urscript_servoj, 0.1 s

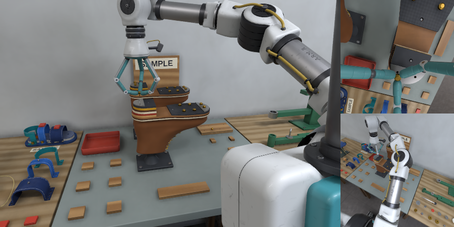R joints 130 2 -106 52 -58 97 70, 625 102 245, 0 -1 -100, -93 37 0, 9, tips 0 -10 167, 10 5 167, -9 6 167. Torso joints 210. Base. Camera -76 247 485, 87 -32 -38, -34 -94 0
servoj([2.2720, 0.0317, -1.8519, 0.9122, -1.0164, 1.6967, 1.2232])
rq_move(242)
set_thumb([0.000, -0.010, 0.167])
set_index([0.010, 0.005, 0.167])
set_middle([-0.009, 0.006, 0.167])
set_torso([0.210])
set_base([0.000, 0.000, 0.0000])

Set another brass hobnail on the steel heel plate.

servoj([2.2659, 0.0327, -1.8498, 0.9229, -1.0178, 1.6852, 1.2286])
rq_move(248)
set_thumb([0.000, -0.009, 0.166])
set_index([0.009, 0.004, 0.166])
set_middle([-0.008, 0.004, 0.166])
set_base([0.000, 0.000, 0.0002])
